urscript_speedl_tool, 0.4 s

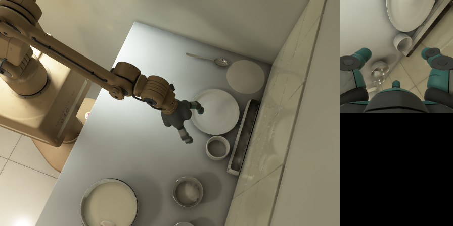R 62 1119 390, 47 87 -17, 81 -50 -30, 108, tips 0 -64 119, 56 32 120, -56 32 120. Camera 2203, 0 93 36, 100 -1 0

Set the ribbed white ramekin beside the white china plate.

halt
